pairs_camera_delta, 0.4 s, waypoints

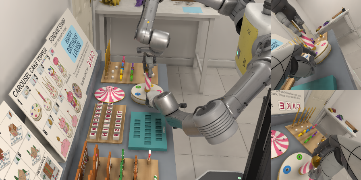R 61 -83 1560, -2 86 51, -18 -51 84, 35, tips 14 25 135, 26 76 136, 7 76 135, -11 44 71. L 82 90 1510, -13 62 78, 25 78 -58, 0, tips 27 -85 102, 31 -120 130, 5 -44 70, -10 -41 63. Base. Camera 1768, 3 -86 -51

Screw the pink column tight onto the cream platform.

R: position x=+0 y=+0 z=+1 rotation rx=+1.7 ry=-45.4 rz=-26.7 grip=-1 thumb thumb_x=+0 thumb_y=+0 thumb_z=+0 middle middle_x=+0 middle_y=+1 middle_z=+0 ring ring_x=+0 ring_y=+0 ring_z=+0 | L: position x=+0 y=+3 z=+2 rotation rx=-0.9 ry=+0.0 rz=-0.1 thumb thumb_x=+0 thumb_y=+0 thumb_z=+0 index index_x=+0 index_y=+4 index_z=+2 middle middle_x=+0 middle_y=+0 middle_z=-1 ring ring_x=+0 ring_y=+0 ring_z=+0 | base forward=+0 left=+0 turn_left=+0.0
